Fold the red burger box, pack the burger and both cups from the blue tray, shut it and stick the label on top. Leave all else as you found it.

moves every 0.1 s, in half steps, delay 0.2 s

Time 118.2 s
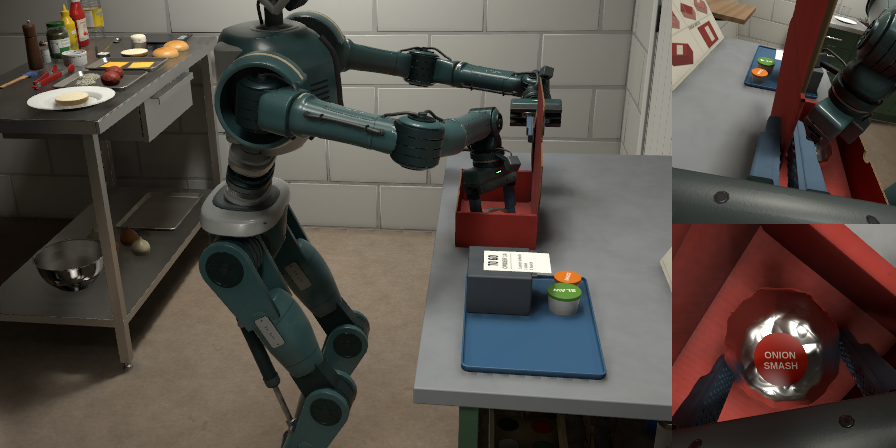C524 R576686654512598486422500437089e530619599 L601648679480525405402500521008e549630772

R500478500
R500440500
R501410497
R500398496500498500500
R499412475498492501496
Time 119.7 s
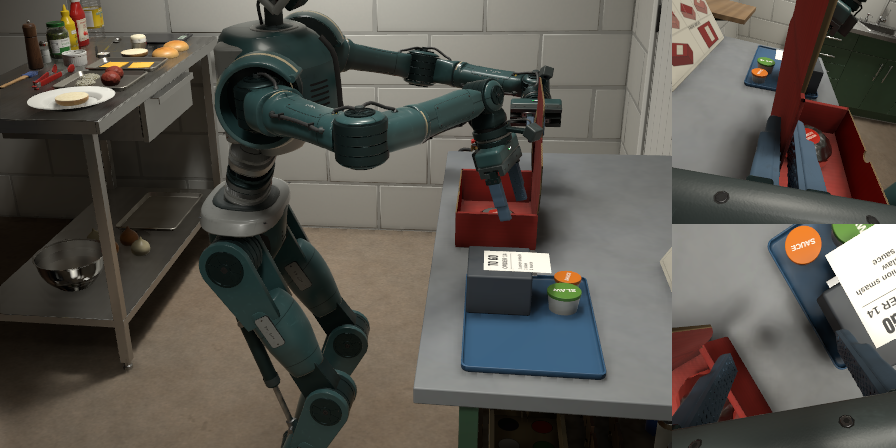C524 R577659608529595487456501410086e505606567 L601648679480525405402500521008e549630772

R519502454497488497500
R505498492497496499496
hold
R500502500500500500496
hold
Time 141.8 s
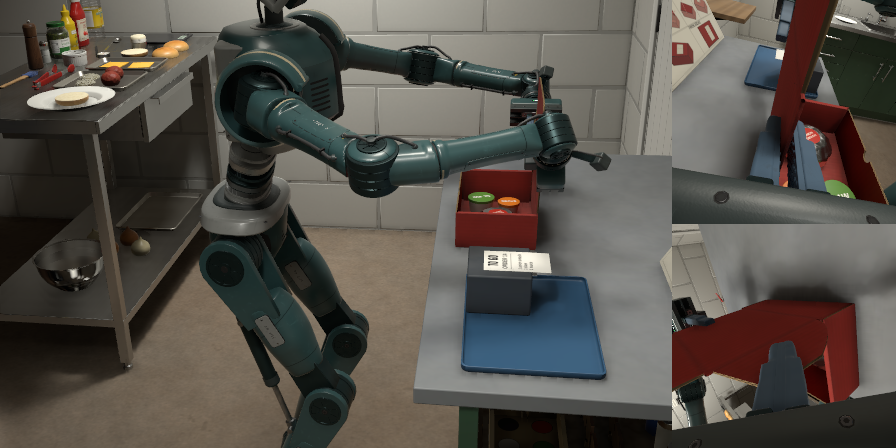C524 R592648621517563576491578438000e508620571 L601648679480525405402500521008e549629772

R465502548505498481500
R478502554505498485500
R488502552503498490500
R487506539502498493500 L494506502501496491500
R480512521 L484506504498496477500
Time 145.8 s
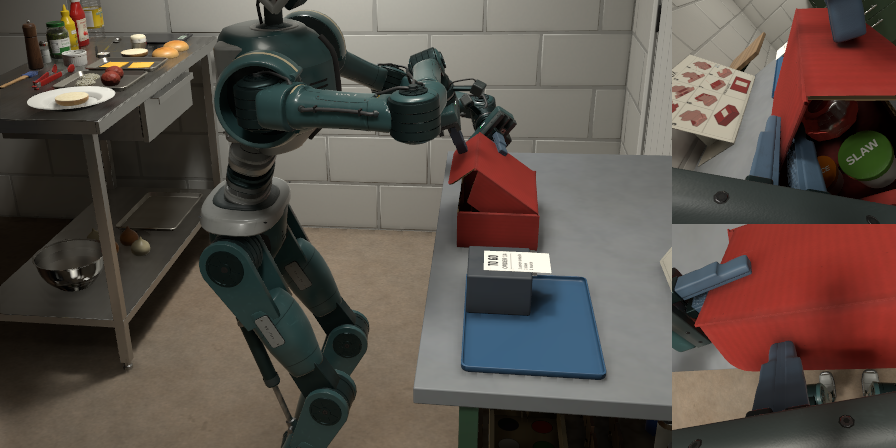C524 R562655679538591520491524403000e529607594 L583658682502518402442580513008e530644790

R509538496 L486518501495502481500
R501536497 L484522502496502478500
R497530499 L486522501496502478500
R489508500 L487516501497504486500
R482482503
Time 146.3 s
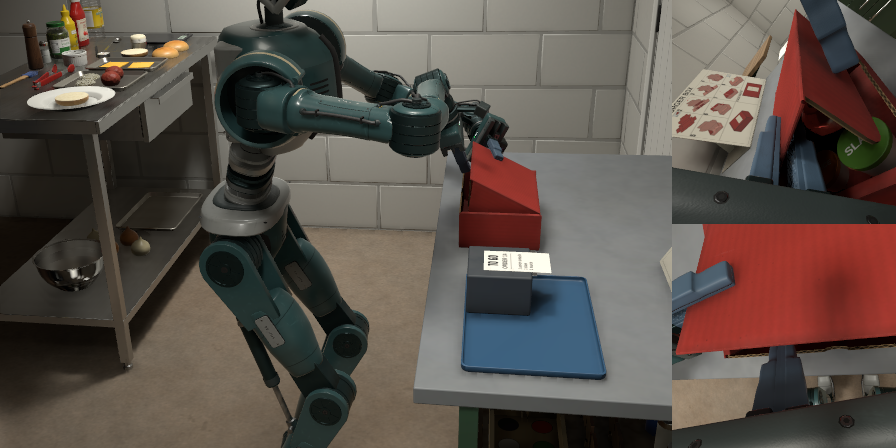C524 R564665679537591520491524403000e529612594 L581662683506513401458590509008e526650791

R483454500
R490440497501500502500
R511442485502500506500
R532458471502500510500
R541480461502500512500
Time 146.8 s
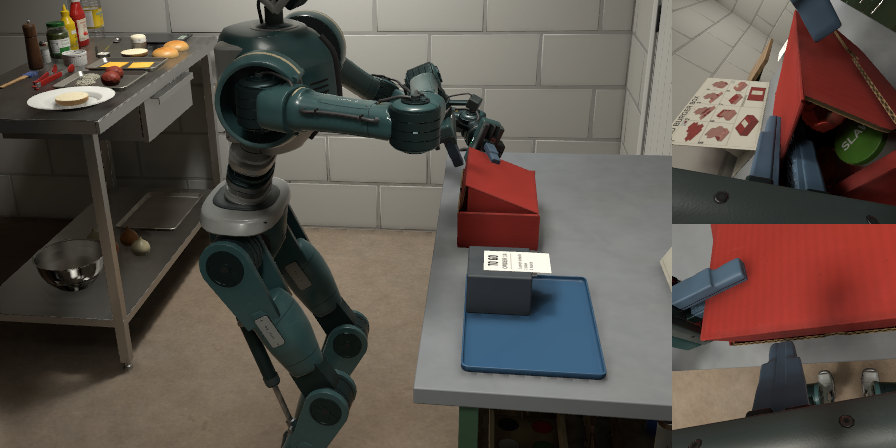C524 R560659679537591520491525404000e529609594 L580664683506511401464593508008e524652790

R542496458502500510500 L497504499501502502511
R535514457 L496506500
R526524458 L495506504
R514520471 L497496531e489486521
R505508490500500500500 L495490560e477476539
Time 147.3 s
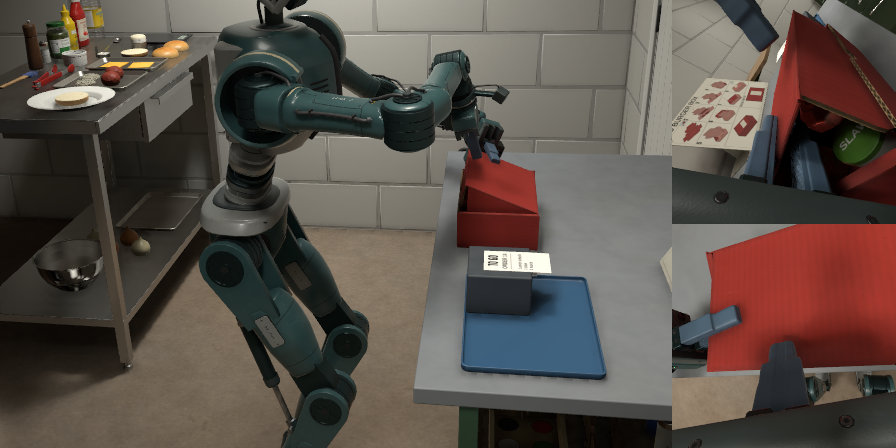C524 R569654669529593521489525404000e525608588 L580664683505512401464593509018e524652790

L494488579
R499504503 L491486581500500500490
R494518500 L486476580502500499493
R486534501 L481466578506502498490
R484544502 L487462567519502493500
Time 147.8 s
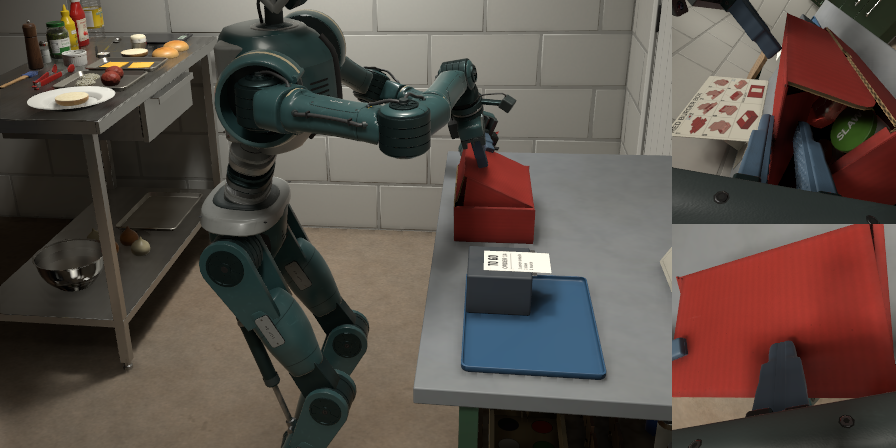C524 R571657666529593521489525404000e524609586 L578662697505512401463593509019e518647799

R488544502 L498470546536504488495
R490540502 L511476528554506483500
R494536500 L520482518565508479500
R496528501 L523484515568508476500
R498522501 L525484514570508475495
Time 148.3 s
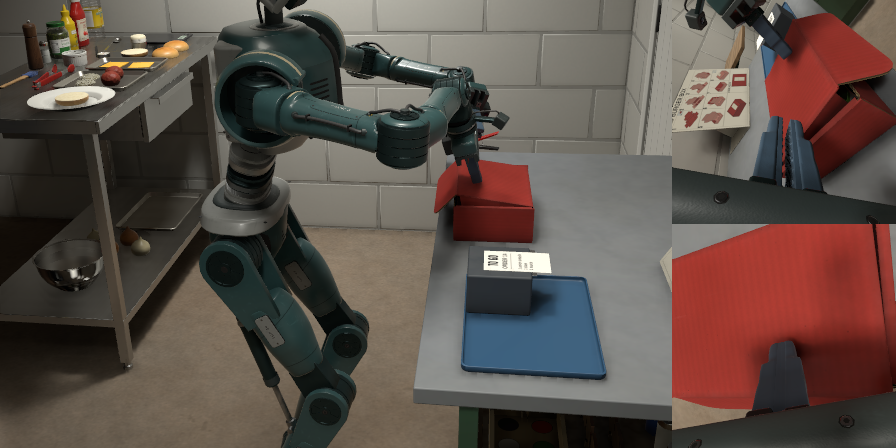C524 R568667666530593521489525404000e523614585 L576654712504535407472590533005e514631809

R498516501 L525486516570506477500
L527486513567504478500
L518490508542502486500
L508496503
L501502504502500499500
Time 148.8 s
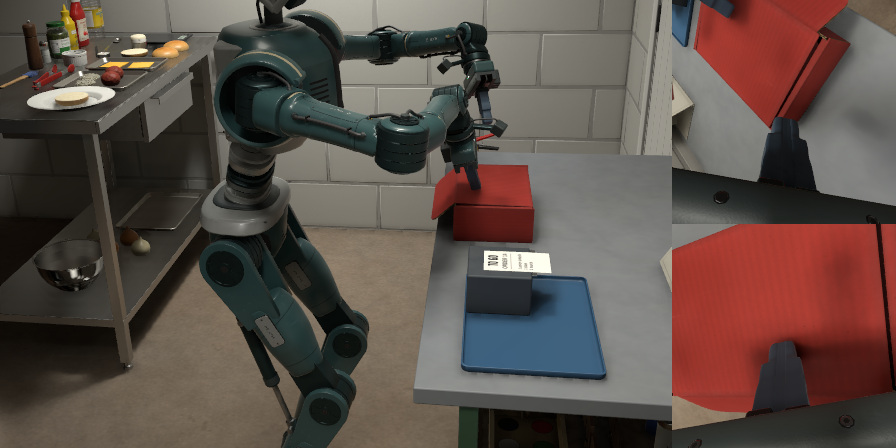C524 R568670666530593521489526404000e523616585 L582650716512582444492557582000e529622802

hold
R498512501 L502502499498500501510
R494502500 L499510498482498509500
R491490499501498502500 L496518500466494517521e470510522
R495474493504496500500 L494522502459492522500
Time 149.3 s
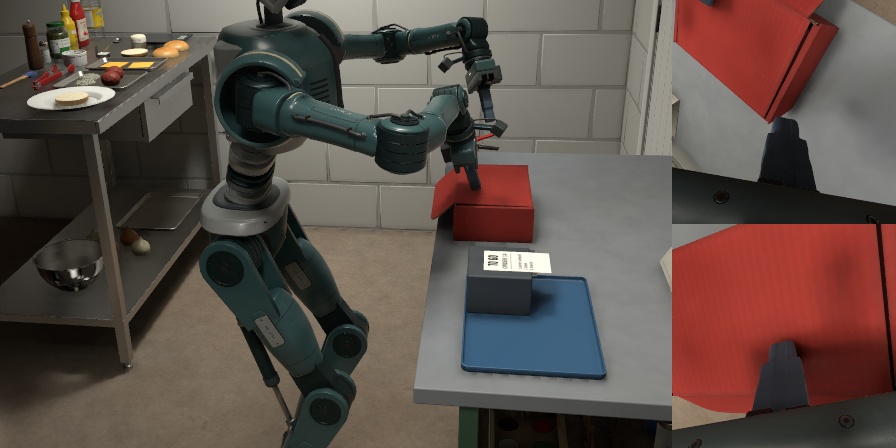C524 R568670666530593521489526404000e523616585 L583649716514585449494552585000e530622801

R505460485508496499500 L496520501457492521514
R513454472512496498500 L498520501457492521500
R513452463516496498510 L496522501457492523511
R504450449523494498509 L496522500457492523500
R492452436526492496513 L496522500459492520512
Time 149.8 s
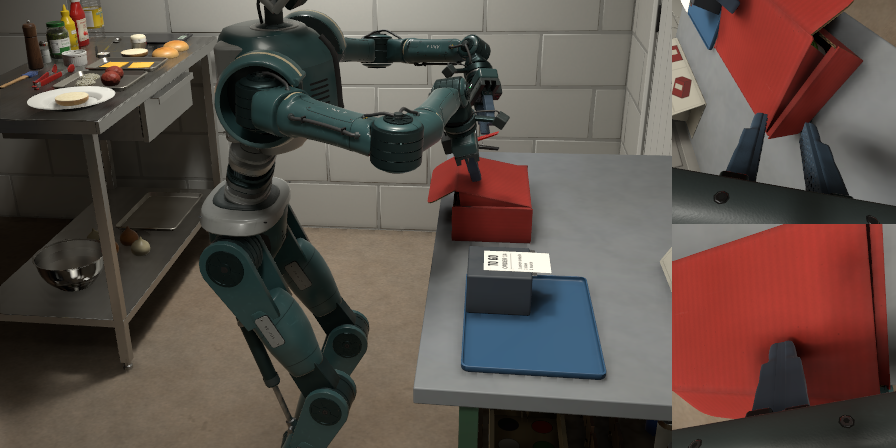C524 R568663663530592527492531405000e519613580 L582654717504564423477575562030e522626806

R484456427528492495500 L496520501459490520500
R479460424533492496512e399502432 L496520501457490521512
R468472424538490494500 L496522501457492523500
R458486426541488490513 L496520500460494520500
R450500425543486490500 L496512500475496512500
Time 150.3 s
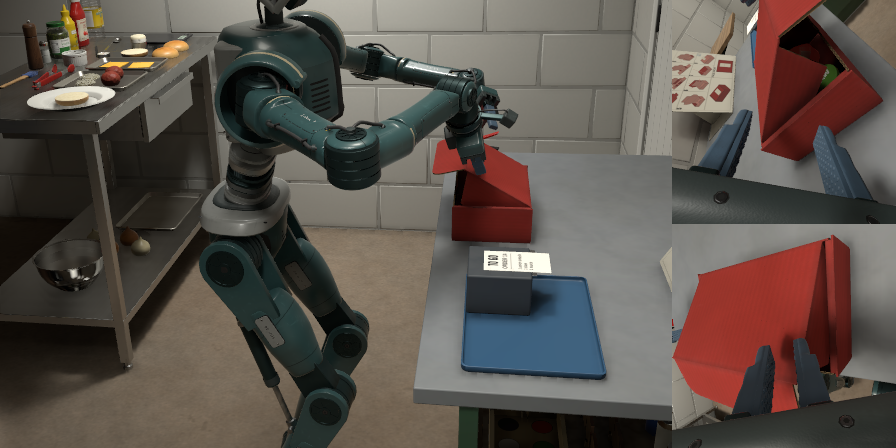C524 R566650647530581551499553415023e499614563 L581660717502531405457586527060e516635807

R449506430542486488500
R468504457529492491500
hold
R499502503 L503502501
hold
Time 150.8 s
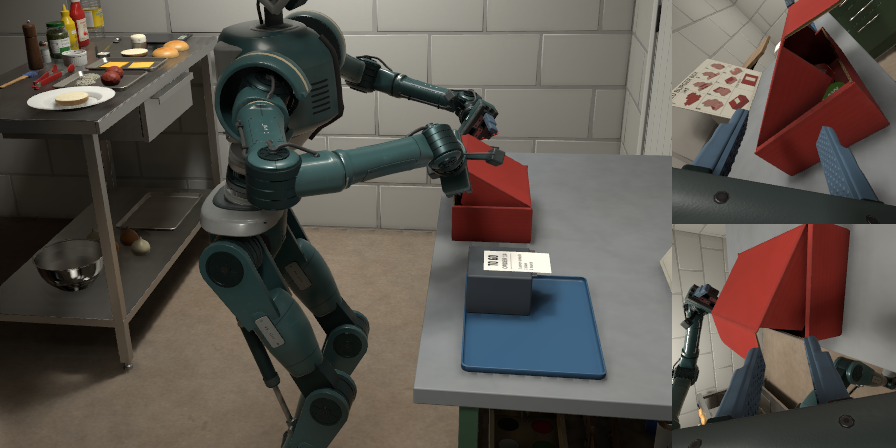C524 R554649629530555578512579439036e470617554 L581663717503513401448585509062e513641806

R499498503498500501485 L499500498500500500489
R498484518487504501500 L495498487499500498500
R497470536475506501477 L493496477500500496482
R496464545468508502500 L494494472500500494500
R496466545468510502486 L493494471498498494497
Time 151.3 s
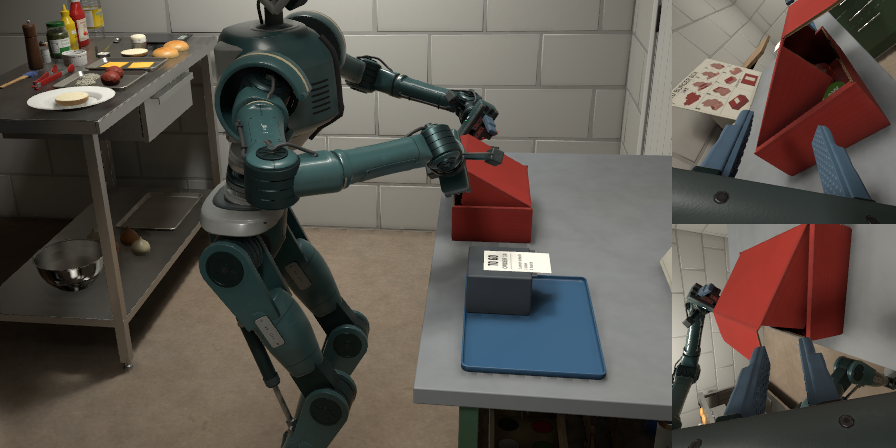C524 R554648630530558576511577437023e471616554 L581663716503513401448585509051e514641805

R498472550470510501500 L492496458499498496500
R498478556473510502500 L490498446e514508486
R500488566475510501500 L490498442e519508482
R498496574475510501500 L491500443499500498488e518510480
R498500578475508503500 L494498451e517510483
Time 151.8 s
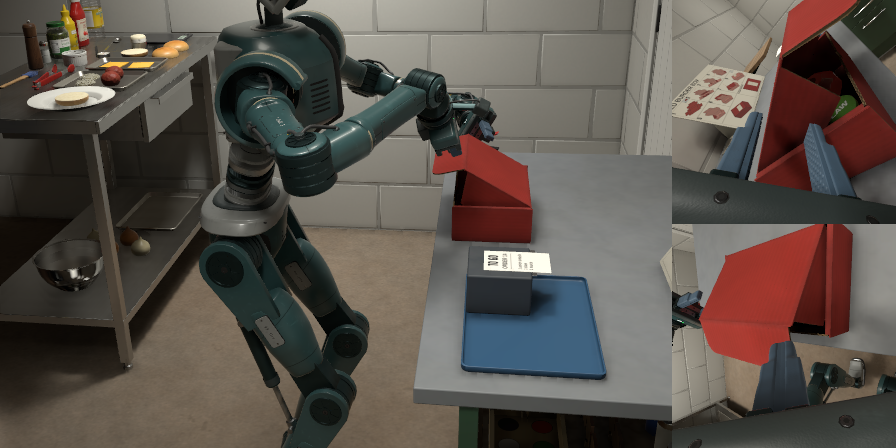C524 R553640643535576555505557418000e486612557 L578661706505512401452587508039e515643803

R500500577477508502500 L497494458500500500483e516508485
R501504575479508502500 L498492467501500502500
R500508573481508501500 L499492475501500502481
R501514570486506501500e571476578 L502492482501500502500
R504520567490504502500e557480575 L502494489501500504500
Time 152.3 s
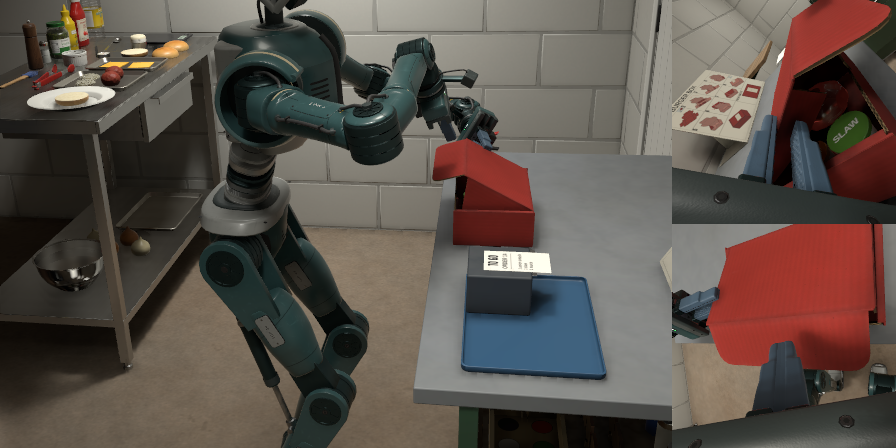C524 R553640663537587534498537407000e513605573 L577660694504512401452587508014e519645799

R506524564492502501500e550494573 L502496493
R506526564494502500500e544502569 L503496497500500506500
R503528563494502502500 L504498499501500508500
R503528559494502502500 L504500499501500508500
R504516537 L504502499500500506500
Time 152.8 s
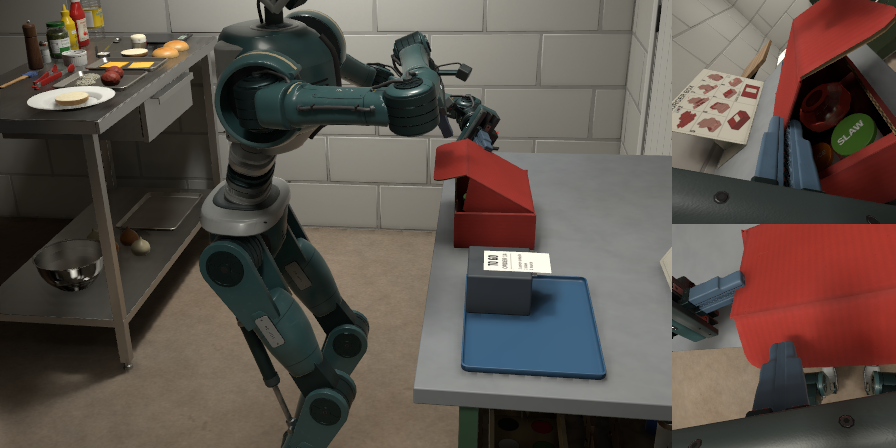C524 R554645681537590523494527404000e528601594 L578658691504513401450586509003e522645798

L502502499
hold
hold
R499508487
R498516473500498500500
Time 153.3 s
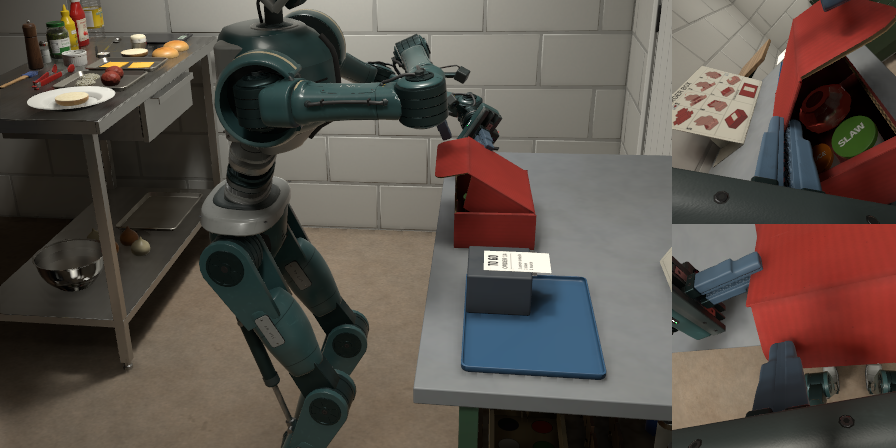C524 R555649689537591520493524403000e533602603 L578658691504514401447584510003e522644798

R497518465500496500500
R498518468500496500500
R503522480
R508524493
R510524498
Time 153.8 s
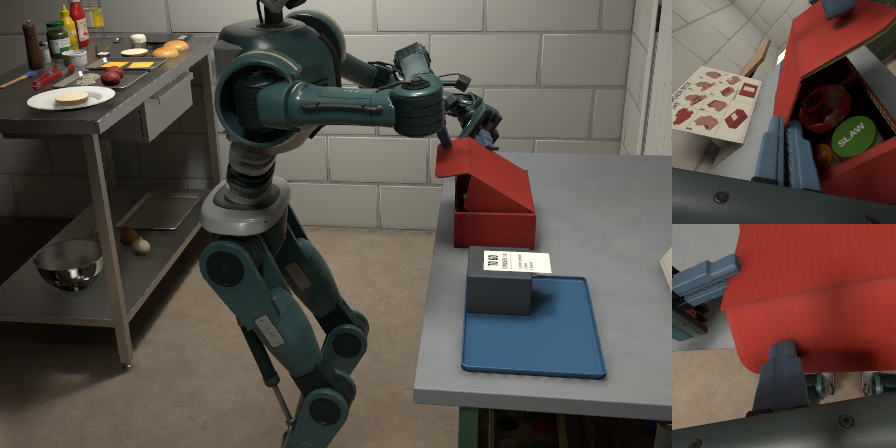C524 R554652683536591521495525403000e530604596 L578658691504514401447584510003e522644798

R512522498
R516522498
R518522497
R520520496
R522518496
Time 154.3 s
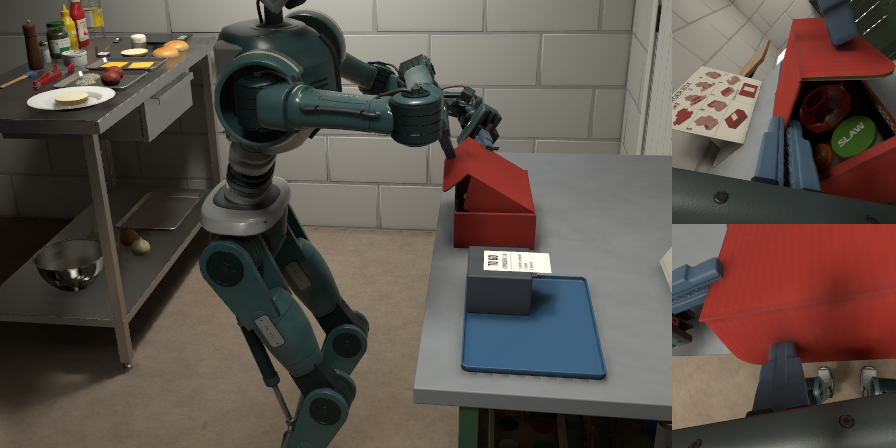C524 R557658682536591521495525403000e530608595 L578658691504514401448585510003e522644798

R523516498 L502502499
R523514498499500498500 L500504500498500501500
R514514499 L496508501498502494500
R508518499 L492514501498502490500
R500522500 L490518502496502484500
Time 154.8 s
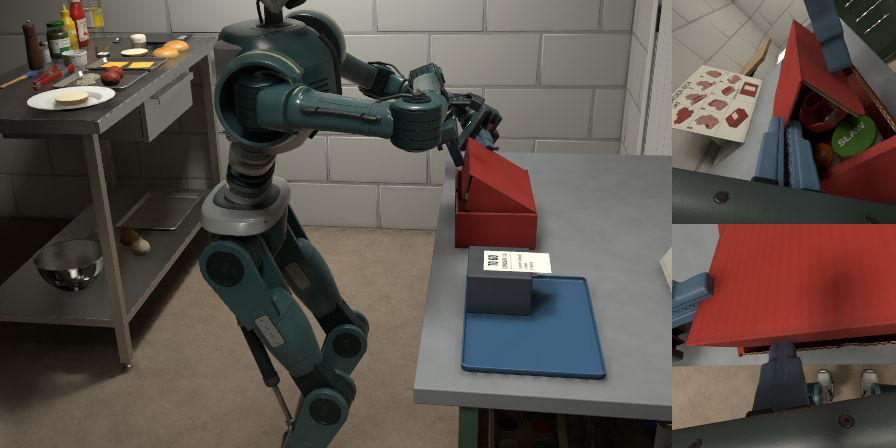C524 R561662681536591521495524403000e530610595 L578658691505513401448585509003e522644798

R496524500 L488524502496502480500
R492520501 L488526502496502478500
R488512502 L490524502496502478500
R483494500 L492518501498502488500
R480474497
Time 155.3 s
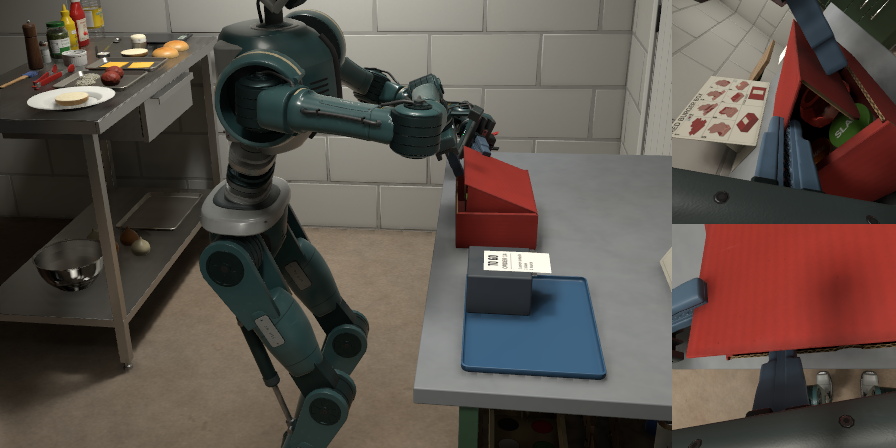C524 R560668681536591521495524403000e529613595 L576662691507510401463593507003e518649797

R485456489500500500500 L496506501501502502500
R493450481501500504500
R514454471501500508500 L498504501
R534468465500500511500 L498504501
R541486463502500510500
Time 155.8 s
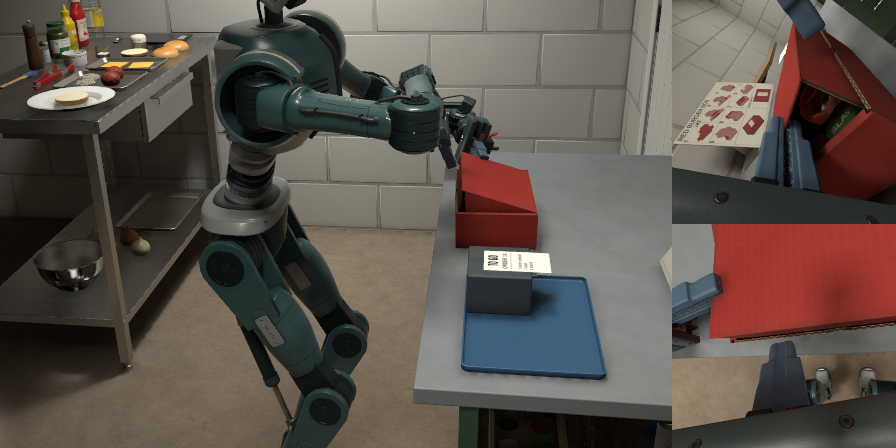C524 R556660679536591521495525403000e528609593 L576664691507508401470595506003e517651797

R538502466501500508500
R533516468
R529526474501500502500
R517520483
hold
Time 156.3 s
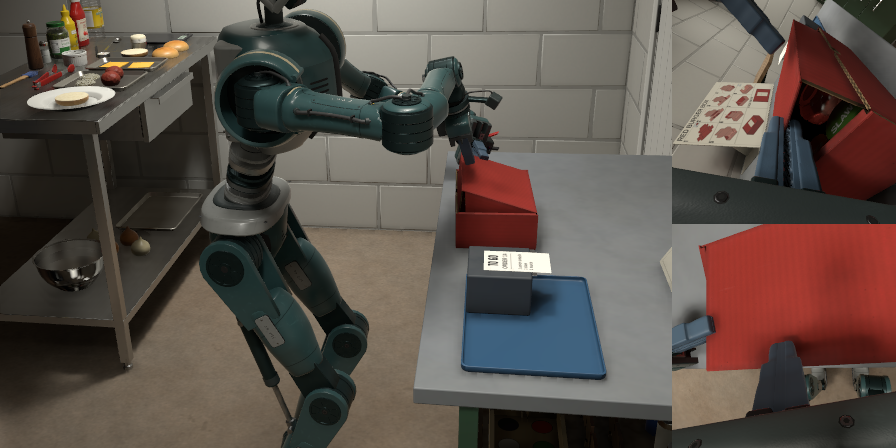C524 R565658670529593522493525403000e525608587 L576664691507509401470595506003e517651797

R500502500
hold
hold
R500500500
R500502500 L498504501499502503512
R503506501500498500500
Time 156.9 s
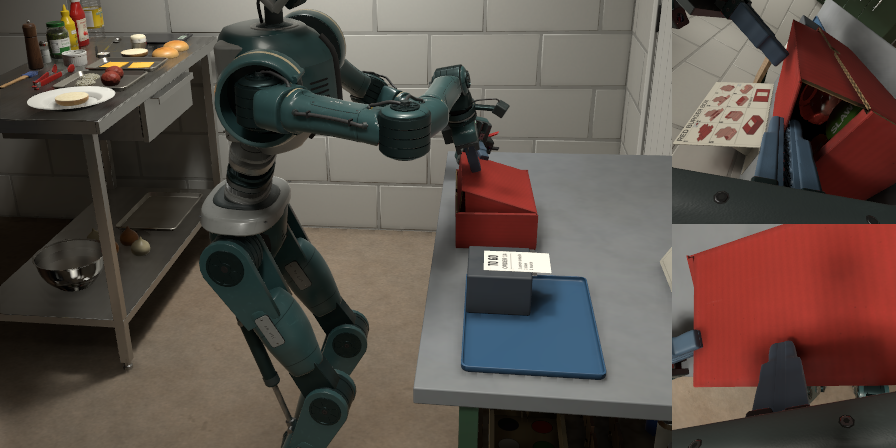C524 R568660668528593523493525404000e524610586 L576664691507509401470595506003e517651797

R502508499 Le498510494
R501506497 L500500500
R500506496 L499498509e491510499
R502504493 L498496529e482504509
R499504492498500501500 L496492545
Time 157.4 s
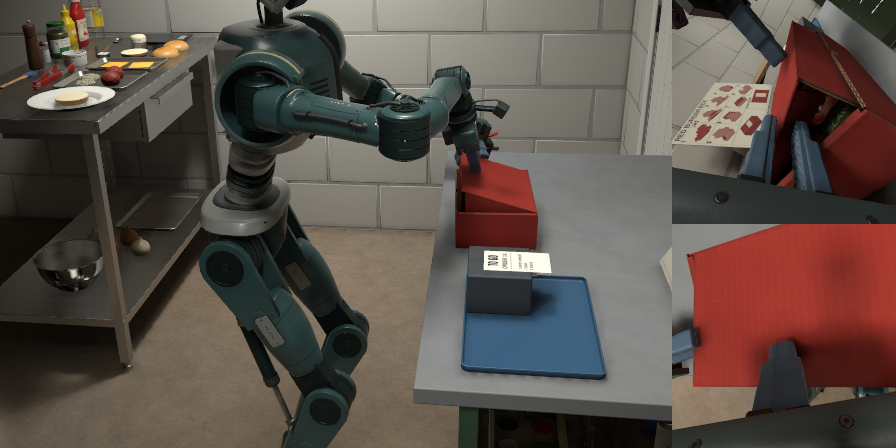C524 R568661668528593523494526404000e524610586 L575665692507508401469595506015e516652796

R500504494 L492486557500500500497
R498508494 L489474560506500498494
R495516493 L488462563518502495500
R494524496 L495462553536502493500
R493530498 L507468536559502486500
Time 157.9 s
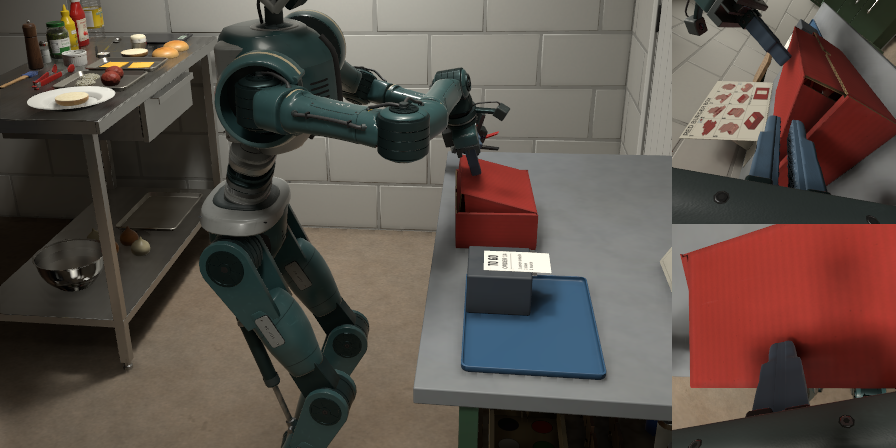C524 R567662667528593522494525403000e523611585 L573660705507511401470595509008e510648803

R494530500 L516474526574502482500
R496528500 L522476524578502480500
R496524500 L522478524580502480492
R498520501 L524478523580500480500
R500514500 L521482520564498484500
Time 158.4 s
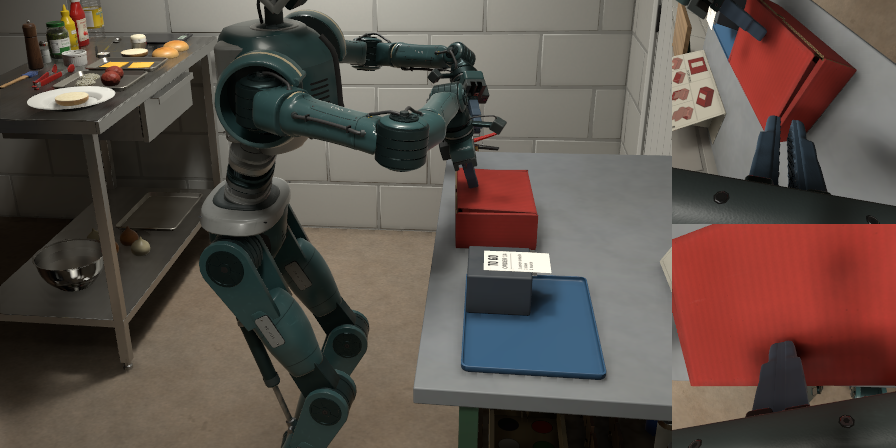C524 R566669666528593522494525403000e523614584 L576652714509563423484577561008e516628809

R500508500 L513490510533498491500
hold
hold
hold
hold
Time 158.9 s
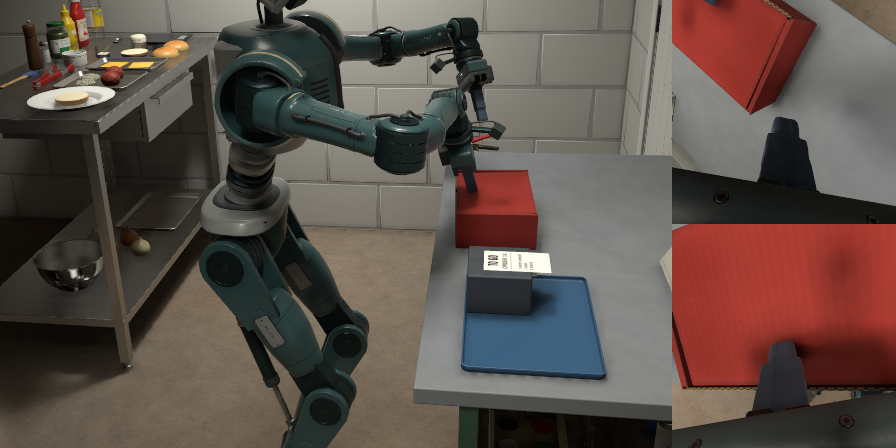C524 R566671666528593522494525403000e522616584 L579649717517585451489551585000e528623803

hold
hold
hold
L497498499
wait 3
R500474500
R500444500
R503420497501506497500
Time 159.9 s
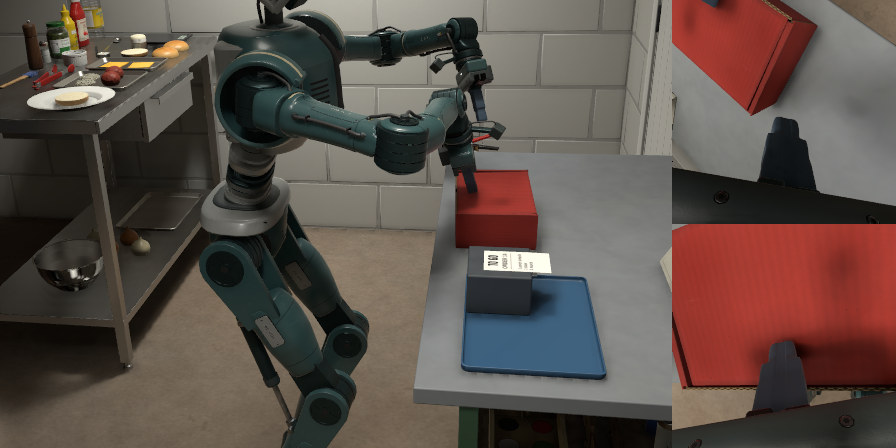C524 R566671666528593522494525403000e522616584 L579649717517585450489551585000e528623803

R504420488502516495510
R511444468504536488507
R517472449507556480508e476480471
R519490439508568477500e477494473 Le501504497
R520496436508572476503 L500500500
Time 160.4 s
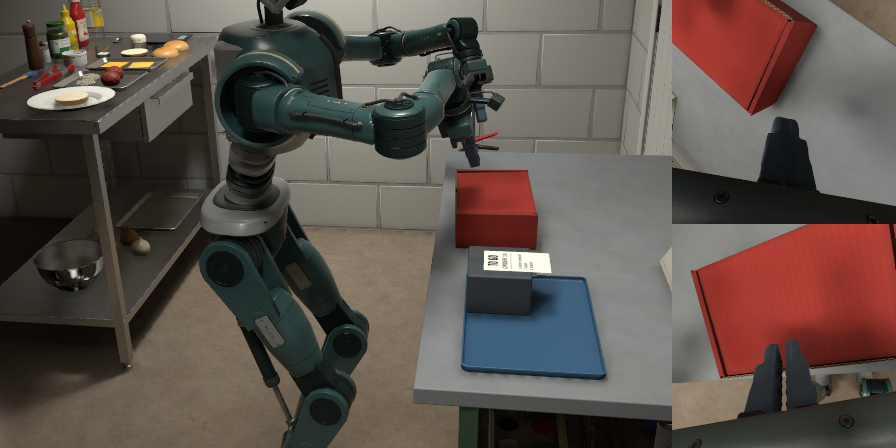C524 R567655663535592520483527405007e521608582 L579649717516585450489552585000e528623803

R520498436508574476500
R520500434510574475504
R521498434510574475500
R520496434508574476504
R520496434508574476500
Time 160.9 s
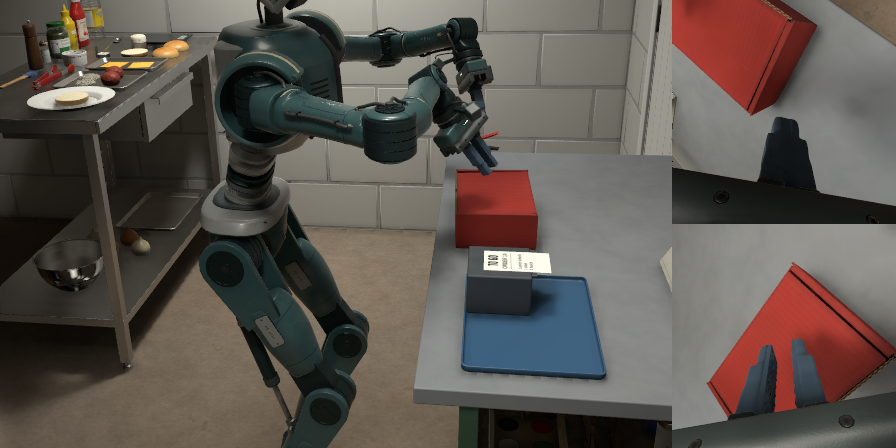C524 R572653647559580495437543435015e517609578 L579649717516585450489552585000e528624803

R520498436508574476504e515504516
R520498436509574473500e521472520
R520496436509574473504e521446526
R520496436508574476500e520436531
R520496436508574476503e520436535
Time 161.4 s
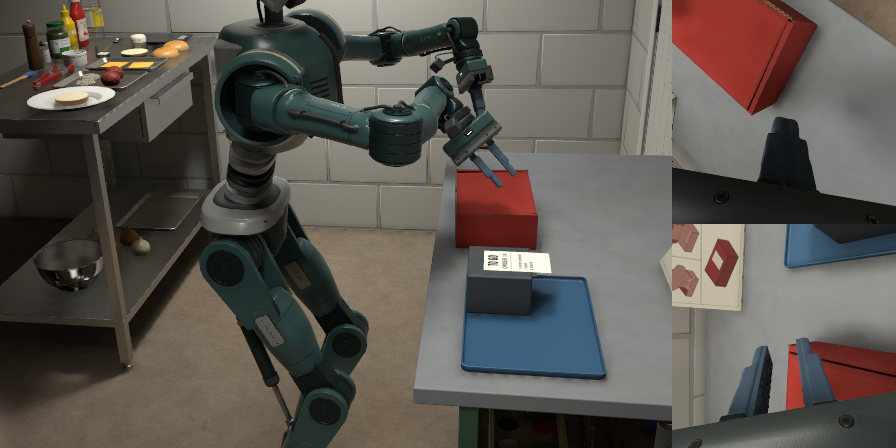C524 R578652629561568458423563489023e520609581 L579649717517585450489551585000e528623803

R520496436510572475500e520446540
R520496436510572475504e516456537
R518498437510574475500e516472535
R520496436510574475504e515494528
R520496434508572476500e515498527
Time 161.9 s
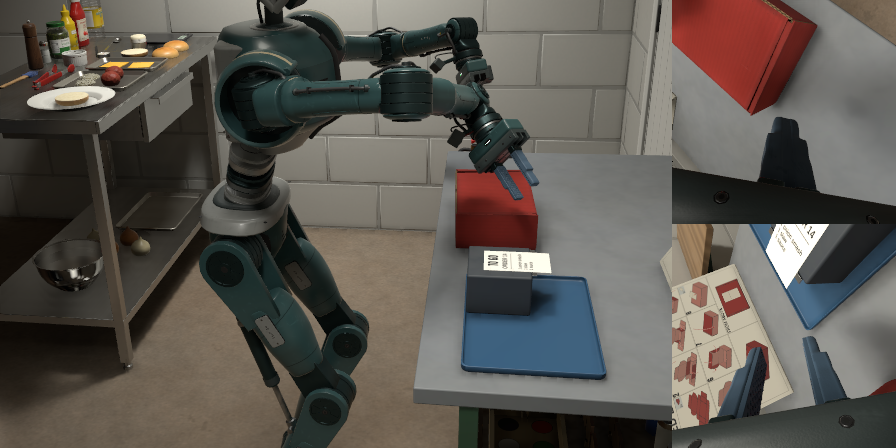C524 R583652612536560429450577540034e525594590 L579649717517585450489551585000e528624803

R517498440508566477500e513504523
R512498463505542485500e508504514
R504500488502516495500
R500500500
hold
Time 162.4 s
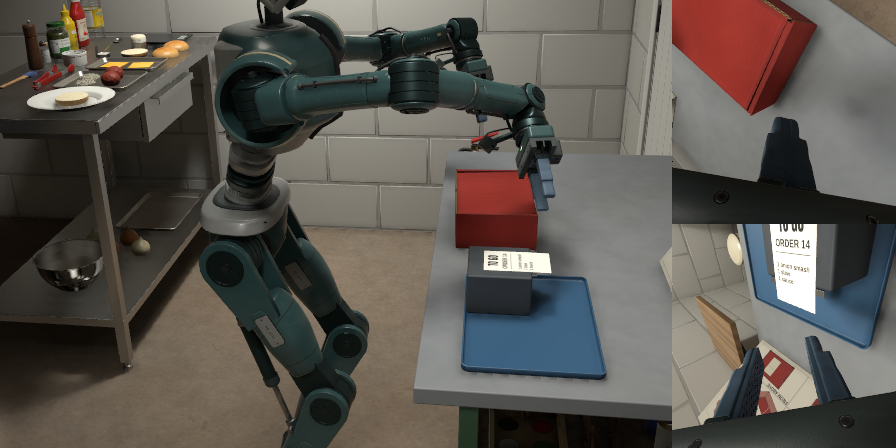C524 R588651597503562421497579562038e529594597 L579649717516585451489551585000e528624803

hold
hold
R499538492487514501500
R497574482475530503500
R495586472475530503500
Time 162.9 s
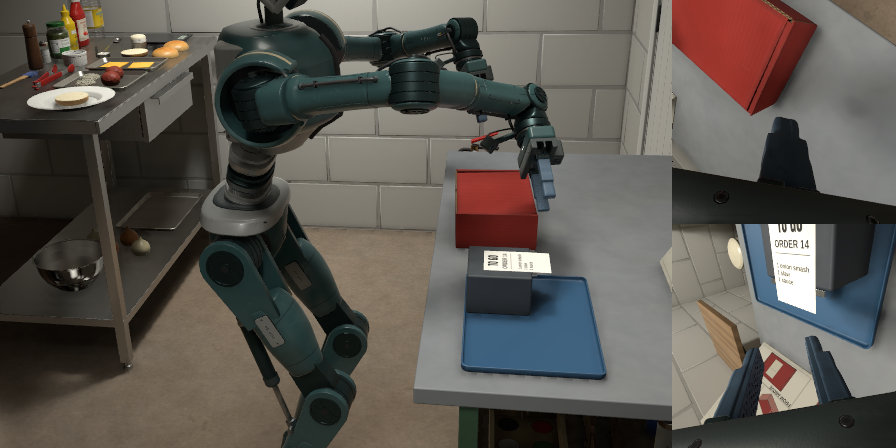C524 R588651596502561421498579561038e529594597 L579649717517585450489551585000e528624803

R493568466481522501500
R490550459489512500500
R492534458496504500500
R493522460
R495516472500500500496
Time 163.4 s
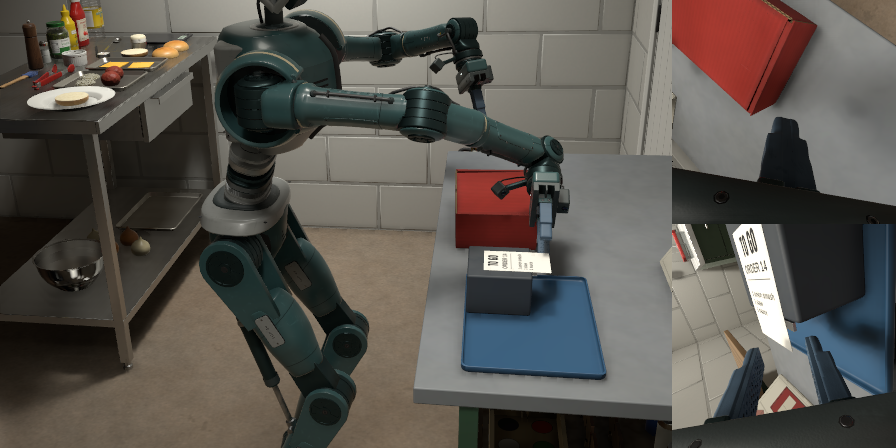C524 R586669588485547413508588546038e534610606 L579649717517585450489551585000e528624803

R496508484
R498502494500500500496
R500500500500500500496
hold
R501500502500500500496
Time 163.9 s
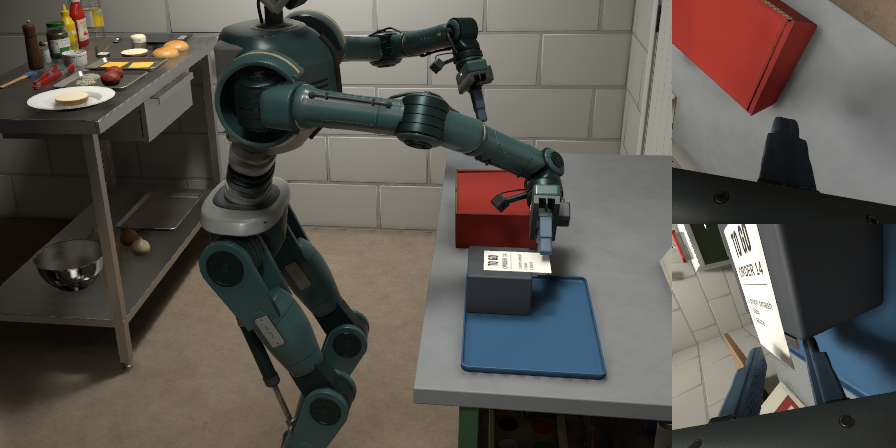C524 R585672583484547413508588546030e533611603 L579649717516585450489551585000e528624803

hold
R500500500500500500496
hold
R500500500500500500496
hold
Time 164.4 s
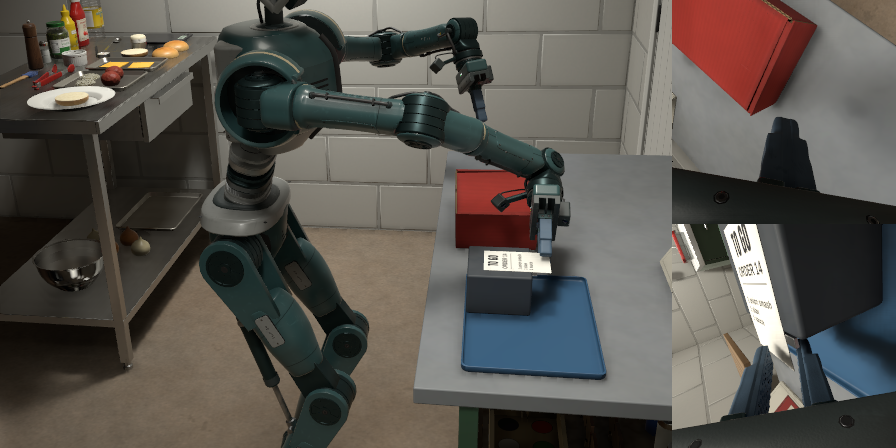C524 R585672583484547413508588546022e533611603 L579649717516585450489551585000e528624803

R500500500500500500496
hold
R500500500500500500496
hold
R500500500500500500497
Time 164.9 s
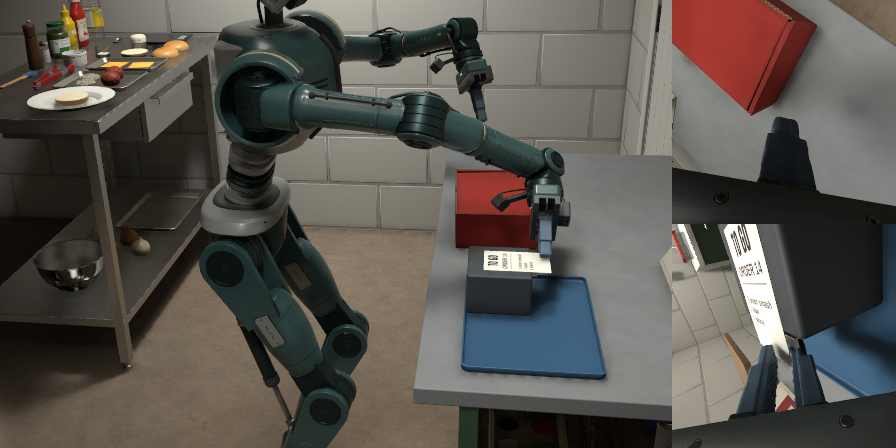C524 R585672583484547413508588546011e533611603 L579649717516585450489551585000e528624803

hold
R500506500502498499497
hold
hold
R501510502
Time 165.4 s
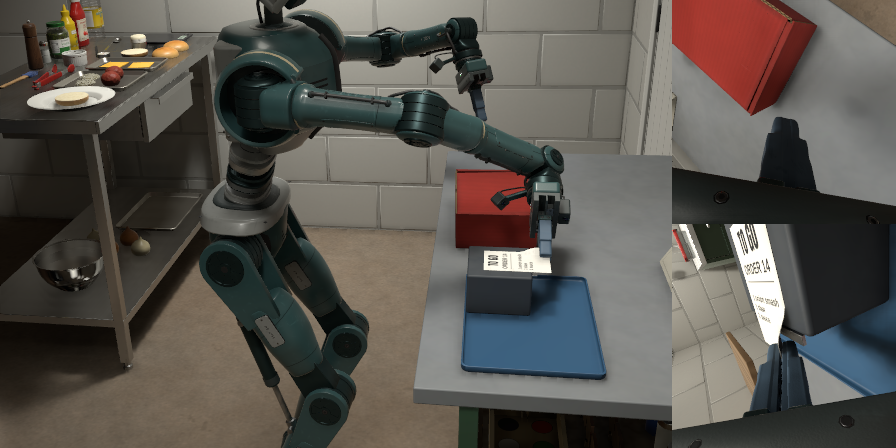C524 R585670583485546413508589545000e533611603 L579649717517585450490552585000e528624803

R501498502
R501482504504498499500
R501462508508494499500
R502450512512488498500
R503444514514484499500
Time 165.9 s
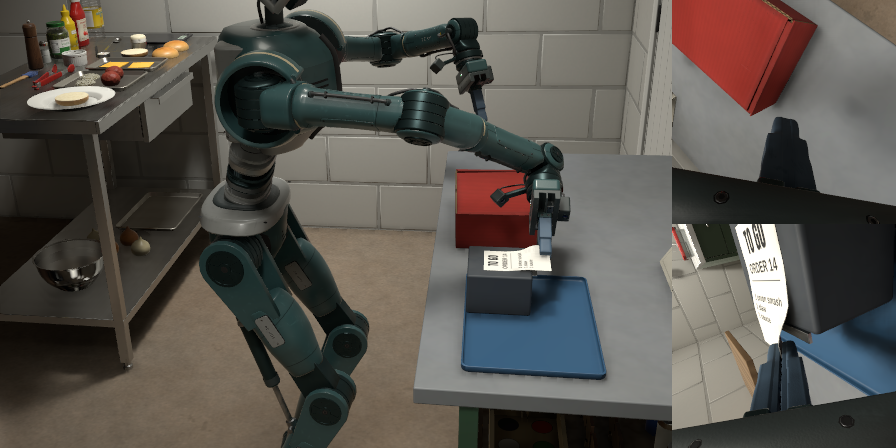C524 R585668583486547413507588547000e533609602 L579649717516585450489551585000e528624803

R503442514514482499500
R504440516516480498500
R503444514516480498500
R501466508511488500500
R499488503
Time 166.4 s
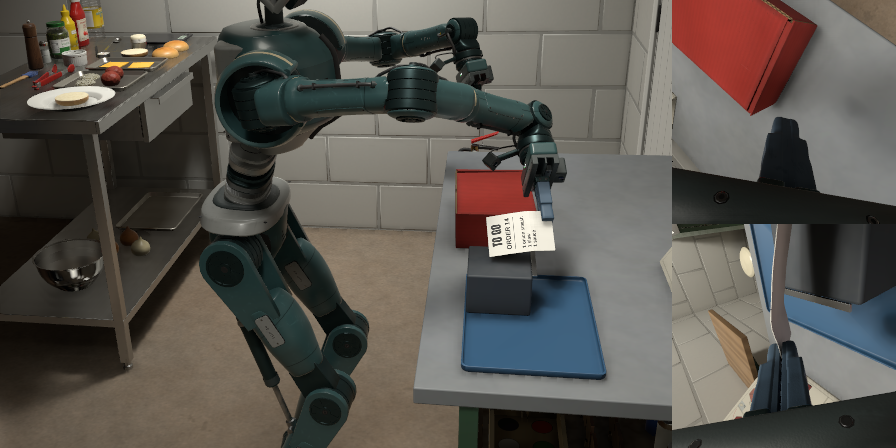C524 R586653587500559419500581559000e528596593 L579649717516585450489552585000e528624803

hold
hold
hold
hold
hold
